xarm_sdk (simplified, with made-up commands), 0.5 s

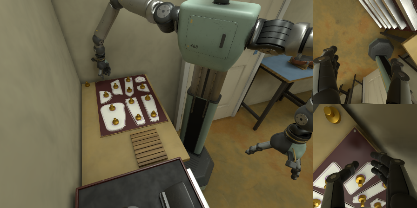R 86 -763 939, -7 -11 -99, -98 -16 9, 29, tips 0 -24 145, 23 22 146, 0 23 147, -23 23 146. L 379 380 1116, -1 0 -100, 0 -100 0, 126, tips 0 76 145, 23 -74 147, 0 -74 147, -23 -74 147. Base. Camera 866 166 1676, -64 -37 -67, -51 86 2
right.set_servo_cartesian([85.6, -763.1, 938.7, 175.0, -5.8, -80.0])
right.set_gripper_position(196)
right.move_thumb(0.0, -24.2, 145.2)
right.move_index(23.0, 22.2, 146.3)
right.move_middle(0.0, 22.5, 146.5)
right.move_ring(-23.0, 22.9, 146.2)
left.set_servo_cartesian([379.5, 380.1, 1116.0, -180.0, 0.5, 0.0])
left.set_gripper_position(850)
left.move_thumb(0.0, 75.7, 144.9)
left.move_index(23.0, -74.1, 146.5)
left.move_middle(0.0, -74.1, 146.5)
left.move_ring(-23.0, -74.1, 146.5)
base.move(0.0, 0.0, 0.0)

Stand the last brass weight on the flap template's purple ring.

right.set_servo_cartesian([176.0, -860.8, 922.0, 175.2, -17.7, -86.2])
right.set_gripper_position(197)
right.move_thumb(0.0, -24.4, 145.1)
right.move_index(23.0, 22.5, 146.3)
right.move_middle(0.0, 22.2, 146.6)
right.move_ring(-23.0, 22.8, 146.0)
left.set_servo_cartesian([379.6, 380.2, 1115.9, -180.1, 0.5, 0.0])
base.move(0.0, 0.1, 0.0)
